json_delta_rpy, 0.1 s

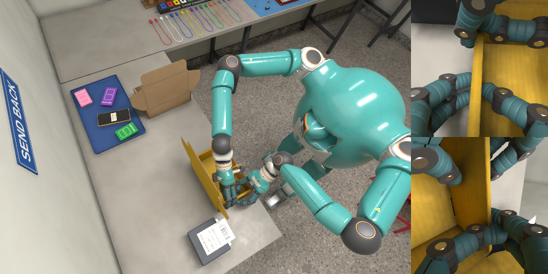R 582 42 68, 19 63 -75, 2 77 64, 0, tips 0 18 129, 12 14 150, -12 18 149. L 528 49 40, 68 3 -73, 1 -100 -3, 6, tips 0 10 144, 12 -13 145, -12 -13 145. Base. Camera 794 163 956, -28 -40 -88, -87 50 5

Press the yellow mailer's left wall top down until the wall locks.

{"left": {"grip": 0.00, "middle": {"middle_x": 0.0, "middle_y": -1.0, "middle_z": 0.1}}}
